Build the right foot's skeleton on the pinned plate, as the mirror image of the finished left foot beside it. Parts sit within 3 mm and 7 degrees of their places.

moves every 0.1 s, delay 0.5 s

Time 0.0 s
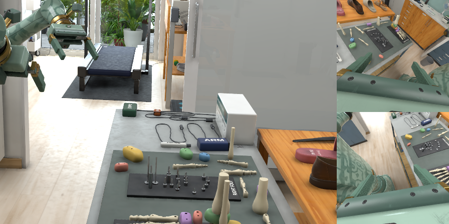C517 R420573512504566575600500494110e417599436 L435579631551557436426490433110e347585679

hold
B501499503
B505497513
R500500500 L500500500 B510494525
B515491538
B519489548
B523487558
B526485565
B529484571
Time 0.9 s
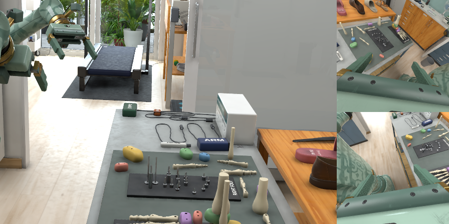C517 R422572513503566575600500496110e419599437 L434578633553557437428490431110e346585679

B530484574
B530484575
B530484573
B528484569
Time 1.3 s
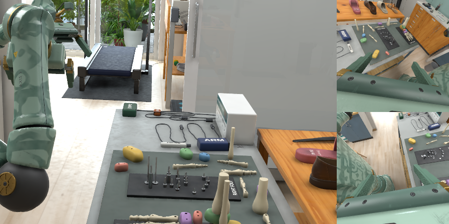C517 R435573524491566574599500511110e441599447 L429579644562557446439490421110e335585677

B525485564
B522488555
B518490545
B513492534
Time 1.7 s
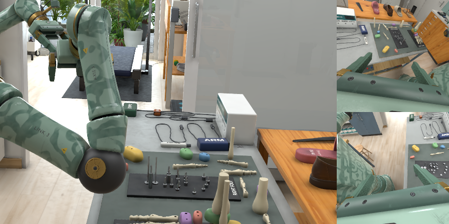C517 R450573542475566571594501533110e473599468 L418579659572557460458490410110e320585670

L499499499 B508495522
B504498509
hold
hold
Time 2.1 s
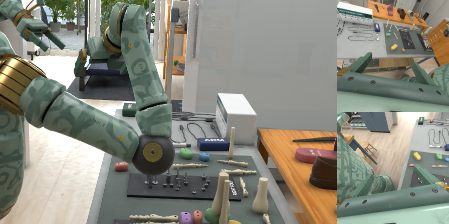C517 R460573559463566565587501549110e496599492 L407579669578557474475490404110e308585661

hold
hold
R500502500e501498491 L500502500
R500509500e502496476 L500509500e497504500
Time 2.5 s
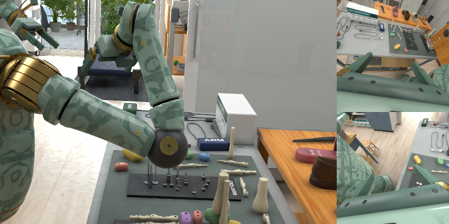C517 R462573565459566563584501554110e504599502 L403579671579557478480490402110e304585658

R501518500e502498467 L501518500e495508501
R501524500e501502466 L501525501e494513500
R501526501e499505469 L500527501e494515500
R500524500e499506476 L499524500e495515500
R499521499e499506481 L499521499e496514501
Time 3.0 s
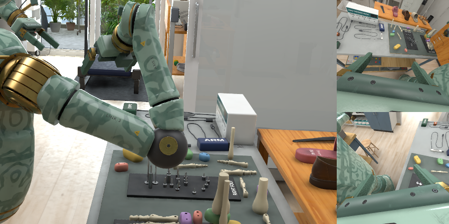C517 R461573565459566563584500554110e504599501 L403579671579557478480490402110e304586658

R499516499e500503485 L499516498e497513501
R499508499e500497487 L499508498e498510501
Re499494490
R499499499 L499498499
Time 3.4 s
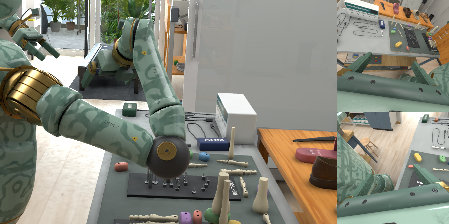C517 R462583566459567563584501554110e504600487 L404589672579557478480490402110e301591658

hold
hold
hold
R500500500
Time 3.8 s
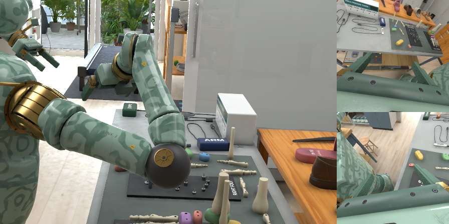C517 R462590565459567563584501554110e504600480 L404596671579557478480490402110e300596658

R500499502501500501500
R501498506501499502500
R503498510502498504500
R504497515503497505500e504504510
